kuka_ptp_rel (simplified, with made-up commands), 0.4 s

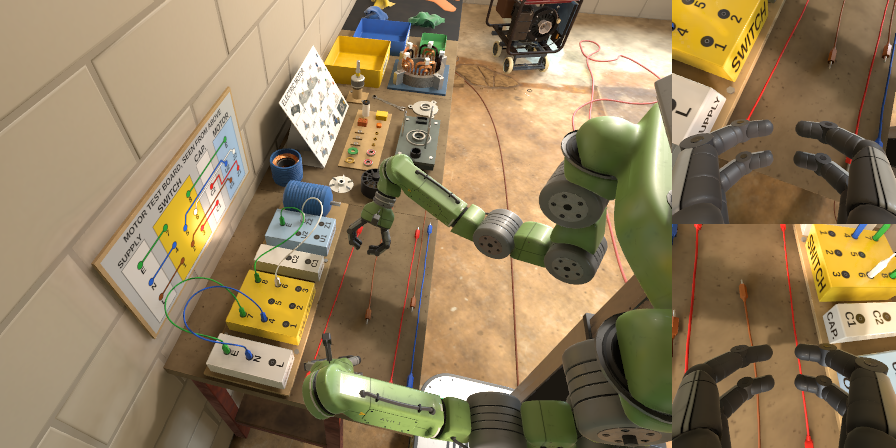R joints 25 -22 81 45 83 -128 33, 506 -236 91, 23 54 -81, 97 -12 19, 21, tips 18 -18 131, 18 19 131, -18 19 131, -18 -18 131. L joints 6 -22 77 52 77 -129 69, 503 119 88, 10 -48 -87, -94 -33 7, 21, tips 18 18 130, 18 -19 131, -18 -19 131, -18 18 130. Torso joints 744. Base. Camera 400 466 1042, 17 -63 -76, -97 -24 -1

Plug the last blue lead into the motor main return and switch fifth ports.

R: PTP_REL {A1 0.07, A2 -7.09, A3 2.82, A4 5.68, A5 -20.77, A6 -3.75, A7 -6.26}
R: GRIP(21.2)
L: PTP_REL {A1 -12.63, A2 -8.69, A3 0.43, A4 8.89, A5 -13.62, A6 -7.55, A7 2.09}
L: GRIP(21.0)
SET_torso({t1 -1.4})
